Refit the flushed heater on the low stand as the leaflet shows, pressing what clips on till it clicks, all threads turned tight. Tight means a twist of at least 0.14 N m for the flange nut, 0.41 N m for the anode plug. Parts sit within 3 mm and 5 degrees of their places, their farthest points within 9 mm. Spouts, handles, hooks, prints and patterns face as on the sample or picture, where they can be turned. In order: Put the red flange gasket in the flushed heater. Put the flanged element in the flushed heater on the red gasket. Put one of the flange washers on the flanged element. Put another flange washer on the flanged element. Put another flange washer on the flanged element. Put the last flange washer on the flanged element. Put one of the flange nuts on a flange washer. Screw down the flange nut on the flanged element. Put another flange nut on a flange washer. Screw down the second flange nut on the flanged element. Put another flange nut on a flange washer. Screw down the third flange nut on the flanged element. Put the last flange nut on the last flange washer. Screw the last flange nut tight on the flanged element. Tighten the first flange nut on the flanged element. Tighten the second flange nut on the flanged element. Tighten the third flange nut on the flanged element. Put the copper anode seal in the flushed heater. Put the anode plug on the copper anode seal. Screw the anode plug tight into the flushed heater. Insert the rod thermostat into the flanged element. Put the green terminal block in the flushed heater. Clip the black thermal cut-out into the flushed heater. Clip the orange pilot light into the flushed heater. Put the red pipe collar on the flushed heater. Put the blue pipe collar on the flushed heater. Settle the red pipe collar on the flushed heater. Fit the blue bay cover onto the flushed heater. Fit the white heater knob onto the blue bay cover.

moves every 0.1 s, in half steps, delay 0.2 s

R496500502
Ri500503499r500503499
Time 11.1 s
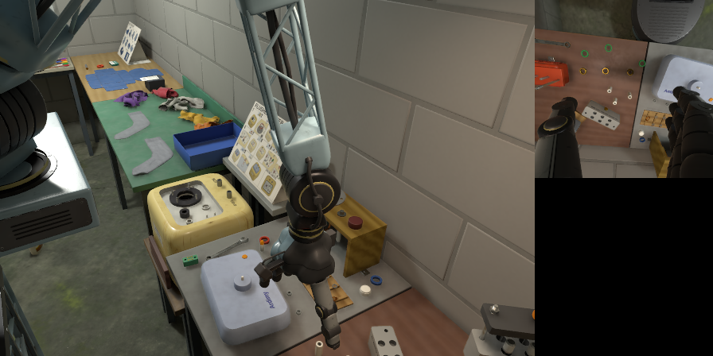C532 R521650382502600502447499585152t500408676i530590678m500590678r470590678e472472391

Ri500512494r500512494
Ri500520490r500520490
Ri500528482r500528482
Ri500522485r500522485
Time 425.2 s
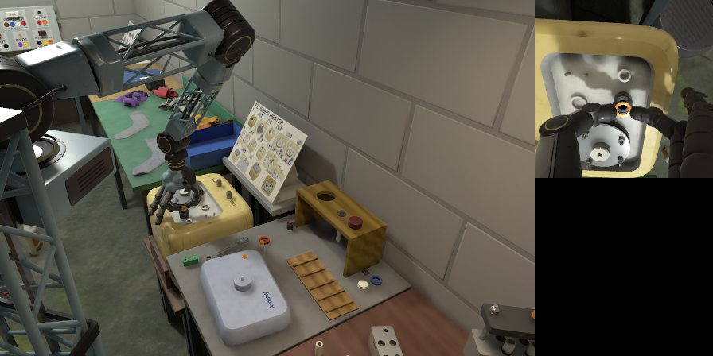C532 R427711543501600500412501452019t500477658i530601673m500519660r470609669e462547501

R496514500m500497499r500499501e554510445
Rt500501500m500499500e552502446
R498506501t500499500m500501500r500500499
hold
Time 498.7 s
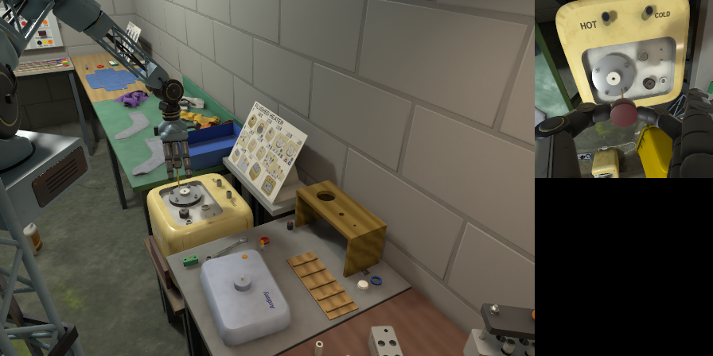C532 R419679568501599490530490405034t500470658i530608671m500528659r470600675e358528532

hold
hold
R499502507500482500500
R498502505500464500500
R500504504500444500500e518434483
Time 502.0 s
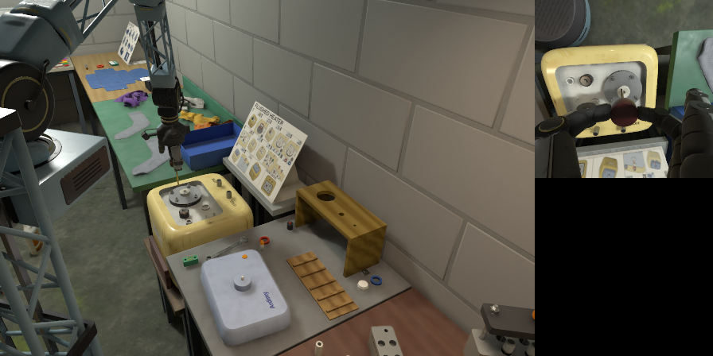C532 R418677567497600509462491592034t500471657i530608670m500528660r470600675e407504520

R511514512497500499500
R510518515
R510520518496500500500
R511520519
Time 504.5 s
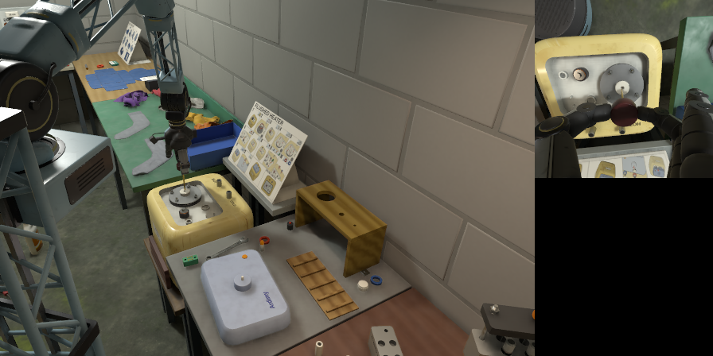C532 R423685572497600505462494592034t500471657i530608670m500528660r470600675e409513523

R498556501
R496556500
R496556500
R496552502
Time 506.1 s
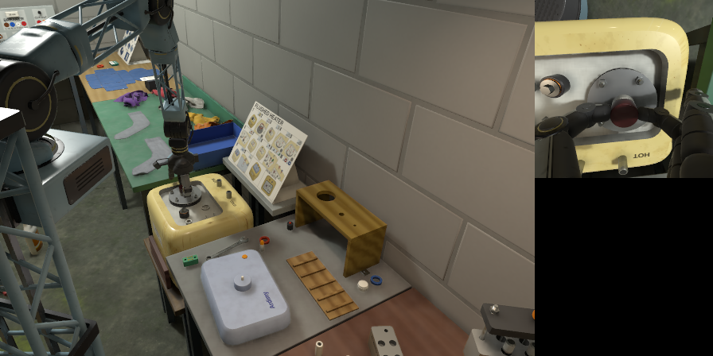C532 R422710573497600506462493592034t500470656i530608670m500528659r470600675e409535530

hold
R497530499
R497534499
R497536499
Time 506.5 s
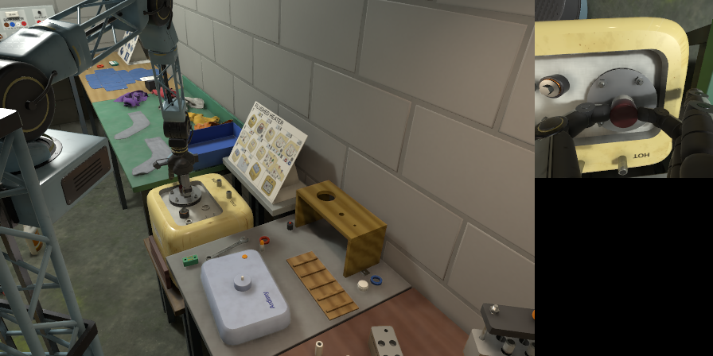C532 R422710573497600506462493592035t500470656i530608670m500528658r470600675e410535530

R496536497
hold
Rt500523490m500465481
hold
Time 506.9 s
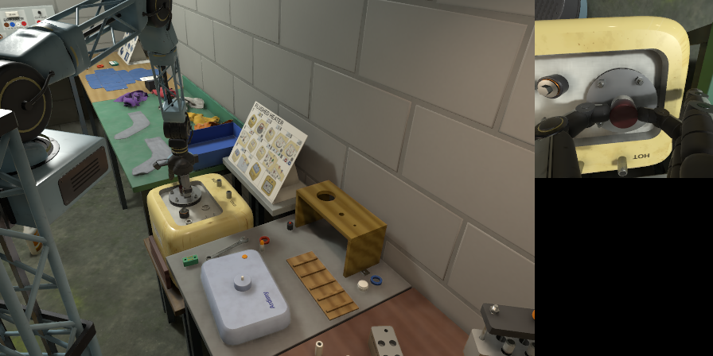C532 R422711573497600506462493592034t500470655i530608670m500528657r470600675e411537530

hold
R498524496t500512496m500480493
R496514497t500500501m500498501
R497512499t500499500m500499501
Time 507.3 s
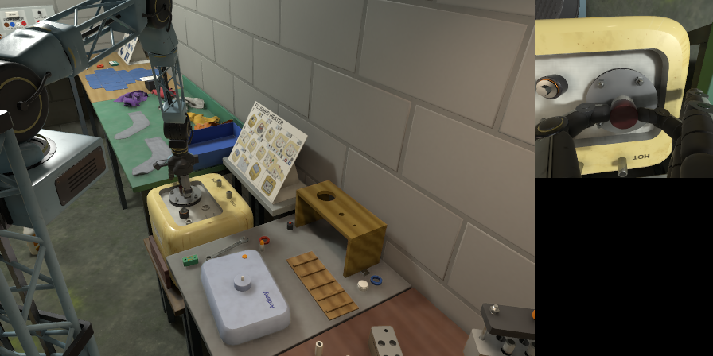C532 R422711573497600507462493592034t500470655i530608670m500528656r470600675e412537529

Rt500499500m500499501
Rt500499500m500499500
R497510499t500499500m500499500
Rt500497501m500501500
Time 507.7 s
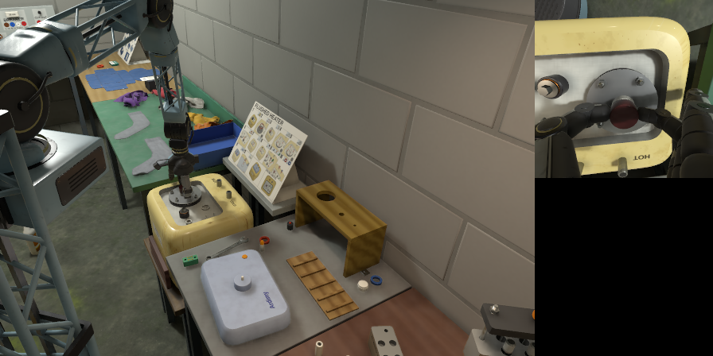C532 R422711573497600506462493592038t500469655i530608670m500530657r470600675e412537529

hold
hold
Rt500500499
R493502499m500498499
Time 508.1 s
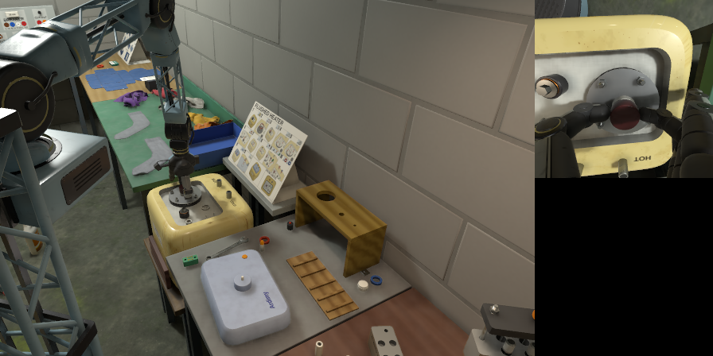C532 R423712573497600506462494592041t500467656i530608670m500531658r470600675e411537530

R493490499
R494474497t500502503i500516487m500502502r500525482
R503460476t500505503i500517486
R509458450501500497500t500509502i500515488
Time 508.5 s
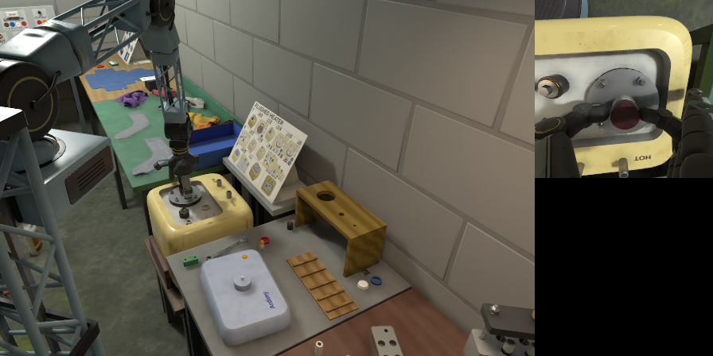C532 R422711573497600506462494592042t500467655i530608670m500532658r470600675e409535530

R515470416504500495500t500505501
R517486390507500492500t500503500
R523500376506500490500t500501500
R522506374506500490500
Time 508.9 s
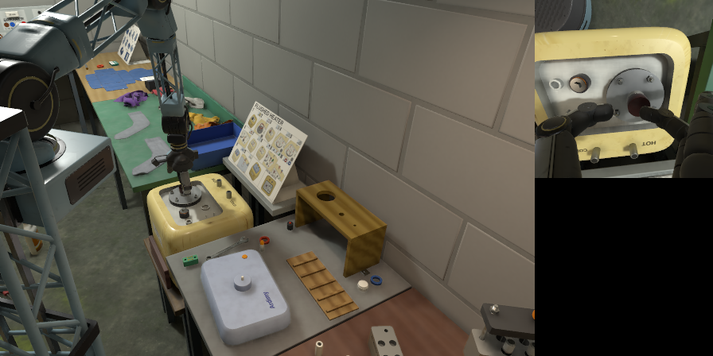C532 R425702563499600508462492592038t500473658i530622659m500534660r470624657e408523527

R521508377506500490500t500501500
R521508377506500490500t500502500
R520510375504500491500
R521510377504502491500
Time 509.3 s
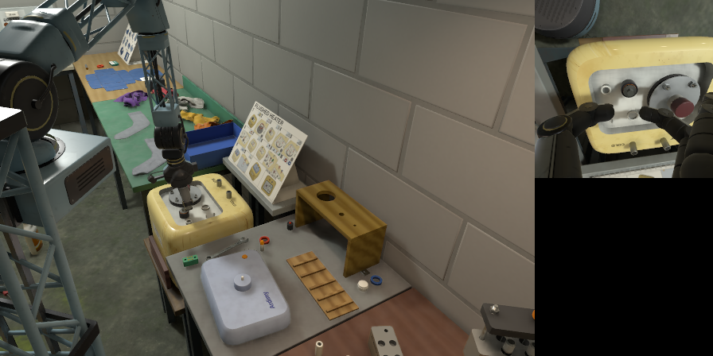C532 R431701537506599515461489591037t500473658i530625657m500534660r470625657e403519527

R520510379506502490500
R520512379506500490500t500501500e635544471
R519514382507500492500
R519518389507500492500t500501500
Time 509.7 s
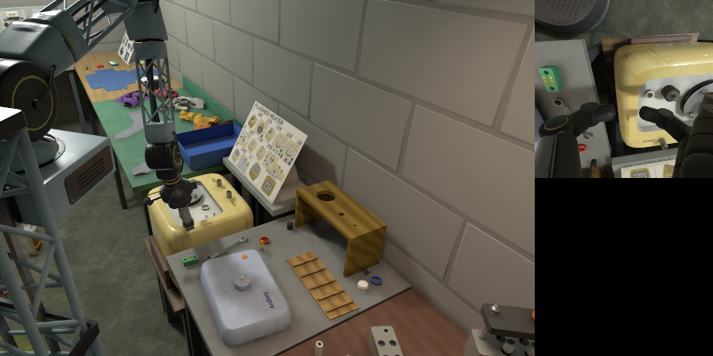C532 R437702511512597519461487591036t500475658i530625657m500534660r470625657e403524529

R515524407t500501500
R509530433501500497500t500501500
R505534463t500499499m500496499r500499501
R499534487t500506496i500497503m500483494r500495505
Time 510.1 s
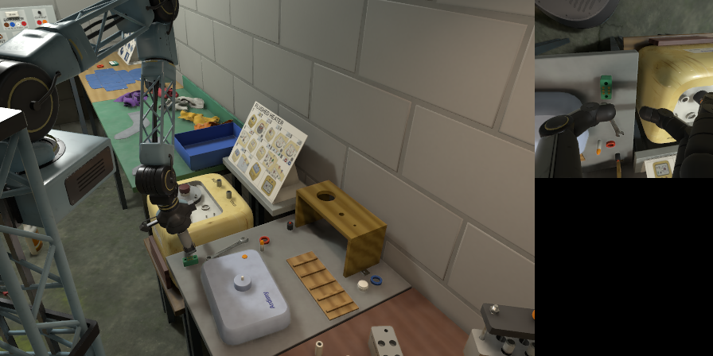C532 R442704487517596524459485590035t500476658i530625657m500534660r470625657e413537529

Rt500499500i500500499m500498500r500501500
R495512507t500500501i500500499m500498502r500501499
Rt500499502i500502498m500500503
hold
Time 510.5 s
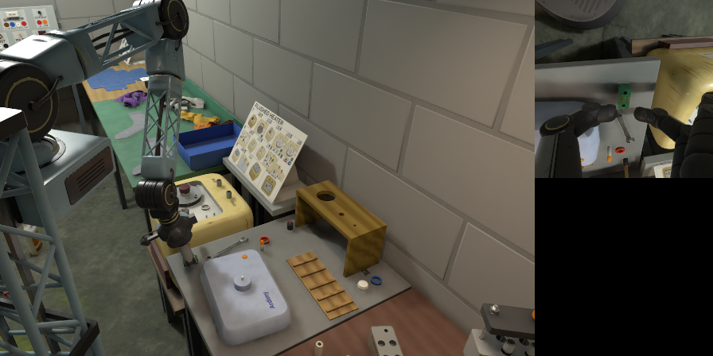C532 R443709480518595524459485590023t500478656i530623659m500524657r470623659e418546529

Rm500495500
Rt500501499m500497499
R492504511t500510495i500495504m500485493r500500499
R492504514t500499500i500500501m500499500r500503497
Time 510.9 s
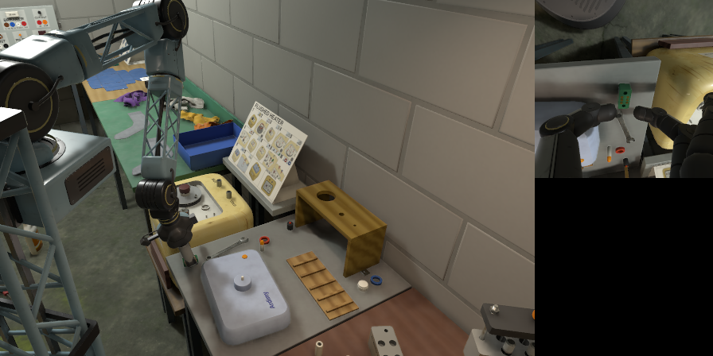C532 R444709480518595524459485590024t500477658i530625657m500524660r470622660e417546529

Rt500501500i500500501m500497500r500503497
R494506510t500495502i500502498m500505504r500503497
Rt500497501i500501499r500503497
Rr500503497
